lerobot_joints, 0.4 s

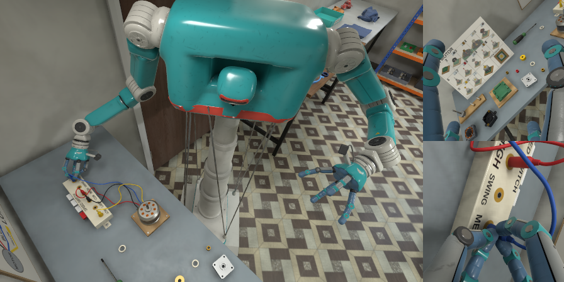R joints -22 13 42 73 73 -44 -29, 204 -605 50, 70 -11 -70, 37 -79 49, 1, tips 0 -2 120, 13 0 121, 0 13 121, -6 0 122. L joints -17 52 -1 131 -89 40 -125, 347 258 377, 55 -75 -37, -77 -63 15, 126, tips 0 73 123, 73 0 123, 0 -73 123, -73 0 123. Torso joints 680. Base. Camera 650 -57 896, -66 1 -76, -9 99 8
{"right_j1.pos": -21.5, "right_j2.pos": 12.6, "right_j3.pos": 42.1, "right_j4.pos": 72.6, "right_j5.pos": 73.3, "right_j6.pos": -43.8, "right_j7.pos": -28.5, "right_grip.pos": 1, "right_thumb_x.pos": 0.0, "right_thumb_y.pos": -2.1, "right_thumb_z.pos": 119.9, "right_index_x.pos": 12.8, "right_index_y.pos": 0.0, "right_index_z.pos": 121.1, "right_middle_x.pos": 0.0, "right_middle_y.pos": 12.6, "right_middle_z.pos": 121.3, "right_ring_x.pos": -5.6, "right_ring_y.pos": 0.0, "right_ring_z.pos": 122.3, "left_j1.pos": -17.5, "left_j2.pos": 52.4, "left_j3.pos": -0.8, "left_j4.pos": 131.0, "left_j5.pos": -88.9, "left_j6.pos": 40.4, "left_j7.pos": -124.7, "left_grip.pos": 100, "left_thumb_x.pos": 0.0, "left_thumb_y.pos": 72.7, "left_thumb_z.pos": 123.1, "left_index_x.pos": 72.8, "left_index_y.pos": 0.0, "left_index_z.pos": 123.1, "left_middle_x.pos": 0.0, "left_middle_y.pos": -72.8, "left_middle_z.pos": 123.1, "left_ring_x.pos": -72.8, "left_ring_y.pos": 0.0, "left_ring_z.pos": 123.1, "t1.pos": 679.9, "forward.pos": 0.0, "left.pos": 0.0, "turn_left.pos": 0.0}

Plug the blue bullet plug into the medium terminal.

{"right_j1.pos": -20.0, "right_j2.pos": 13.1, "right_j3.pos": 42.2, "right_j4.pos": 68.7, "right_j5.pos": 74.5, "right_j6.pos": -43.2, "right_j7.pos": -31.2, "right_grip.pos": 0, "right_thumb_x.pos": 0.0, "right_thumb_y.pos": 21.7, "right_thumb_z.pos": 99.0, "right_index_x.pos": -22.2, "right_index_y.pos": 0.0, "right_index_z.pos": 89.2, "right_middle_x.pos": 0.0, "right_middle_y.pos": -23.4, "right_middle_z.pos": 88.3, "right_ring_x.pos": 31.2, "right_ring_y.pos": 0.0, "right_ring_z.pos": 82.5, "left_j1.pos": -17.0, "left_j2.pos": 52.4, "left_j3.pos": -1.2, "left_j4.pos": 131.2, "left_j5.pos": -89.9, "left_j6.pos": 40.3, "left_j7.pos": -123.7, "left_grip.pos": 100, "left_thumb_x.pos": 0.0, "left_thumb_y.pos": 72.7, "left_thumb_z.pos": 123.1, "left_index_x.pos": 72.8, "left_index_y.pos": 0.0, "left_index_z.pos": 123.1, "left_middle_x.pos": 0.0, "left_middle_y.pos": -72.8, "left_middle_z.pos": 123.1, "left_ring_x.pos": -72.8, "left_ring_y.pos": 0.0, "left_ring_z.pos": 123.1, "t1.pos": 679.5, "forward.pos": -0.1, "left.pos": -0.1, "turn_left.pos": 0.0}
